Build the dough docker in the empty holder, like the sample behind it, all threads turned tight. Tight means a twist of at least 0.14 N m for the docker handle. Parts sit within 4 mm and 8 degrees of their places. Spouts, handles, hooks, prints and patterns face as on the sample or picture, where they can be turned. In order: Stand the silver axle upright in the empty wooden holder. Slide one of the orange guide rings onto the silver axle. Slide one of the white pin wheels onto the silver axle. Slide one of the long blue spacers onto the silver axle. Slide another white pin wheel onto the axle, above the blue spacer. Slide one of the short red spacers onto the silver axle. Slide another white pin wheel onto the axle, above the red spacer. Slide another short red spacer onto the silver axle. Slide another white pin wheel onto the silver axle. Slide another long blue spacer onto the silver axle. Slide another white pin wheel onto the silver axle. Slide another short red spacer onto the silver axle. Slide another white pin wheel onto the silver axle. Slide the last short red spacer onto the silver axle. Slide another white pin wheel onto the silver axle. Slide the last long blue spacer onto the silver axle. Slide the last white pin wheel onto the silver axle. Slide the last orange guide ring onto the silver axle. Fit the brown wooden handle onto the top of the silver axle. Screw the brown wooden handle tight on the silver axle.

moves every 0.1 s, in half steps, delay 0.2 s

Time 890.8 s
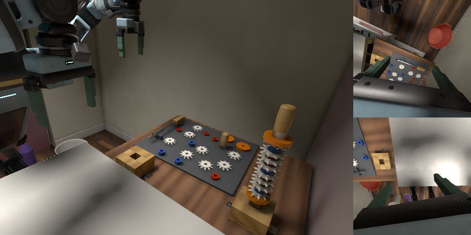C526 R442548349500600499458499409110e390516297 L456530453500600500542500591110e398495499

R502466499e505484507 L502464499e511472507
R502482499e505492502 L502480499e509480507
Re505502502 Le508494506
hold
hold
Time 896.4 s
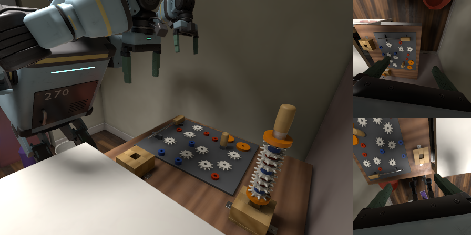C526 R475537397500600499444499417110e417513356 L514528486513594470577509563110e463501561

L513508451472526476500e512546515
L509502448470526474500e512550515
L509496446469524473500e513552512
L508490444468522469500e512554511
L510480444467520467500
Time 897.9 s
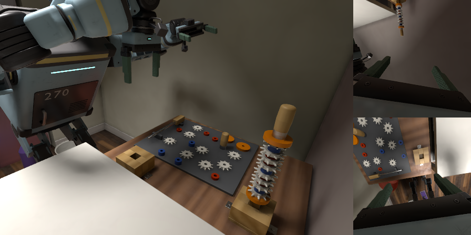C526 R475537397500600499444499417110e417513356 L526503453544504410586470541110e472533566

L458416519460510459500
L456440520468512458500
L466472518479508459500
Re502500499 L489508510492498460500e501534497
L513542500504490463500e504540494
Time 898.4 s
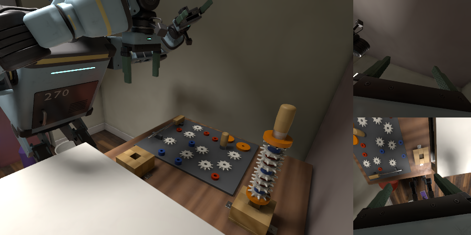C526 R475537397500600499444499417110e417513356 L518481457530458415577458548110e473540566

L528562490511484464500e509540488
L533574480516482467500e509536488
L530578470519484468500e512534485
L524580464520486467500e513534483
L517586458520488467500e514532480
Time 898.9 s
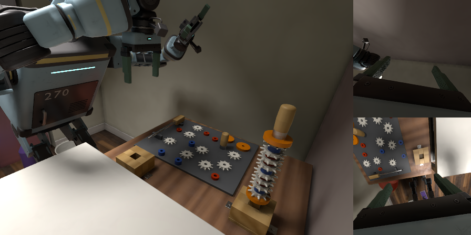C526 R475537397500600499444499417110e417513356 L520490457522451416556436552110e474550564

L511588452522490465500e516526480
L502590446524494464500e517526477
L495592443525496464500e519522474
L489596438527498463500e518524473
L482598436527502461500e521518469
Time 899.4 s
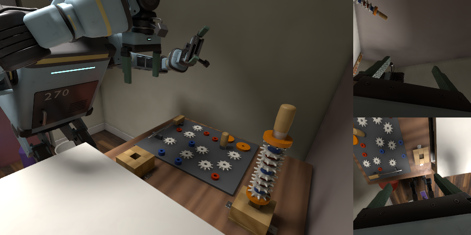C526 R475537397500600499444499417110e417513356 L524514444516462409523412541110e478558558

L475600435526504459500e521516469
L471602434528508458500e522514467
L465602436530510458500
L460604440529512456500
L457604443528514454500
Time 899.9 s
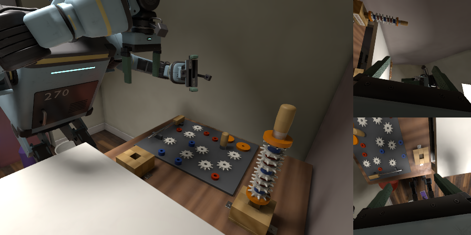C526 R475537397500600499444499417110e417513356 L518541427503481402488402519110e484564549

L452602447528518454500
L445596451527524455500
L432584458525532457500e526492459
L420566464524538460500e529480456
L412546473522544467500e531472455
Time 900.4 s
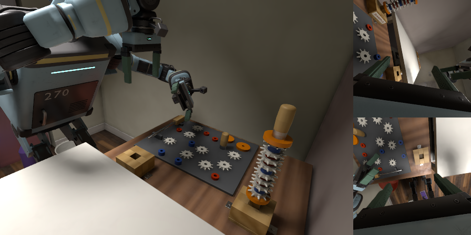C526 R475537397500600499444499417110e417513356 L505568412485508402449414501110e490566539

L412532484522546471500e530468452
L420526496522546473500e527464457
L428526506524544472500e525460455
L439530515527542474500e522458459
L451530523527540474500e520454459
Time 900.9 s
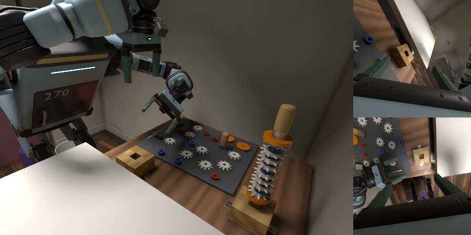C526 R475537397500600499444499417110e417513356 L483581406455536418426433511110e497559528

L464532530526538472500e517454462
L475530536528536471500e513452466
L486528539528534471500e511452464
L496526544529530473500e508450470
L506522547529528473500e506448475
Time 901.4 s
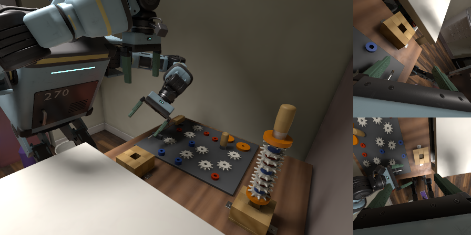C526 R475537397500600499444499417110e417512356 L471589413444566450417450525110e502547518

L512516547529526473500e503448473
L521512548528522471500e500448477
L526510550528520471500e499452479
L533508552531520472500e497454480
L538504554532520470500e496456476
